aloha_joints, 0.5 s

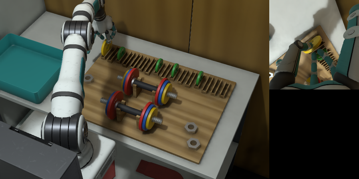R joints -24 70 43 -6 56 117, 783 297 117, 20 -1 -98, -1 -100 0, 21, tips 0 -19 147, 112 -37 129, 11 15 146, -11 15 146, -110 -36 132. Torso joints 737. Base. Camera -482 -537 1354, 60 33 -73, 45 -89 -3
[-0.416, 1.223, 0.749, -0.103, 0.985, 2.044, 0.14, 0.000, -0.019, 0.147, 0.112, -0.037, 0.129, 0.011, 0.015, 0.146, -0.011, 0.015, 0.146, -0.110, -0.036, 0.132, 0.737, 0.000, 0.000, 0.000]

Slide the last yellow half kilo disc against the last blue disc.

[-0.415, 1.237, 0.761, -0.099, 0.951, 2.044, 0.00, 0.000, -0.010, 0.147, 0.113, -0.036, 0.129, 0.006, 0.008, 0.147, -0.006, 0.009, 0.147, -0.113, -0.037, 0.129, 0.737, 0.000, 0.000, 0.000]
